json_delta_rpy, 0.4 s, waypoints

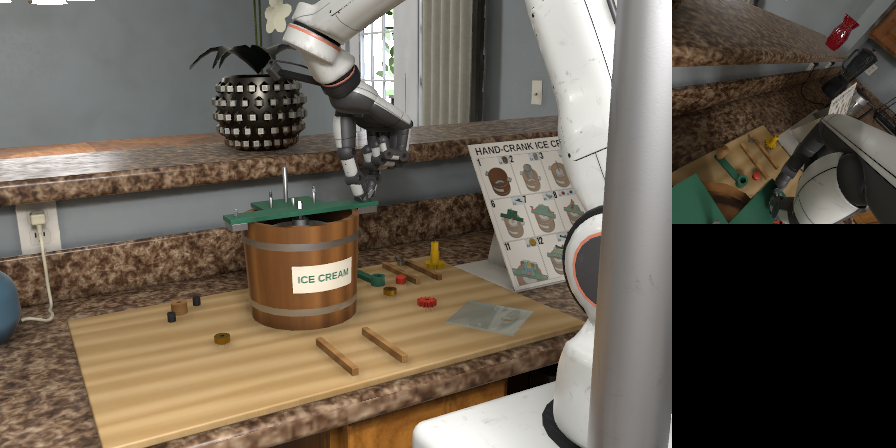R 663 -25 217, 1 0 -100, 36 -93 0, 2, tips 18 49 177, 23 83 178, 9 62 102, -14 58 91, -30 56 82. Base. Camera -346 516 430, 88 -42 -24, -44 -90 -3

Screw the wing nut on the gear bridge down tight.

{"arm": {"position": {"x": -0.1, "y": 0.2, "z": -1.6}, "rotation": {"roll": 0.0, "pitch": 0.3, "yaw": -16.8}, "grip": 0.01, "thumb": {"thumb_x": 3.3, "thumb_y": 1.3, "thumb_z": 0.0}, "index": {"index_x": -0.6, "index_y": -0.2, "index_z": -0.1}, "middle": {"middle_x": 0.0, "middle_y": 0.0, "middle_z": 1.2}, "ring": {"ring_x": 0.0, "ring_y": 0.0, "ring_z": 1.4}, "little": {"little_x": 0.5, "little_y": 0.1, "little_z": 0.1}}, "base": {"forward": -0.5, "left": -0.1, "turn_left": 0.0}}
